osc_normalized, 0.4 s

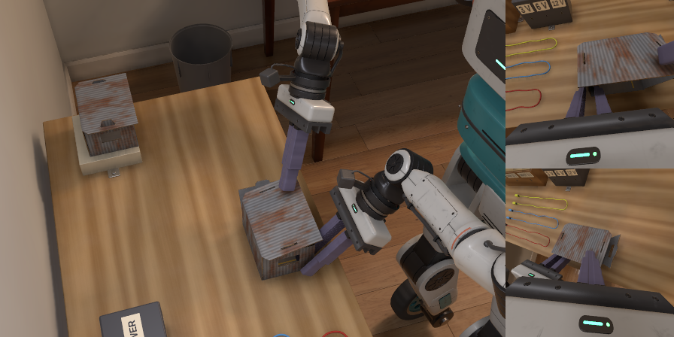R 476 -135 116, 38 35 -86, 0 -93 -38, 0. L 493 -22 22, 64 -11 -76, -16 -99 0, 20. Base. Camera 847 561 1083, -26 -59 -76, -90 43 -2

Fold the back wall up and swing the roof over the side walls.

[0.000, 0.000, 0.000, 0.000, 0.000, 0.000, 1.00, -0.113, 0.018, 0.130, -0.007, 0.004, -0.010, 0.70, 0.000, 0.000, 0.000]
